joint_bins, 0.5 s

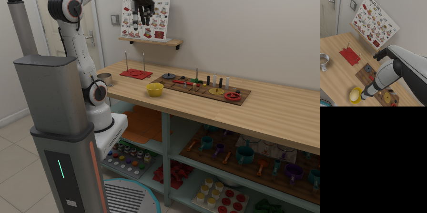R joints 18 -13 92 -10 77 -41, 532 -86 1264, 0 0 -100, 100 0 0, 136, tips 21 -16 175, 33 148 177, 9 149 178, -14 57 96, -30 55 88. Torso joints 468. Base. Camera -795 -582 1495, 84 25 -48, 27 -96 -3

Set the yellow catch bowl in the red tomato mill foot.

143 121 156 147 107 114 232 128 135 129 129 119 129 128 118 128 128 128 128 128 128 124 128 128 128 128
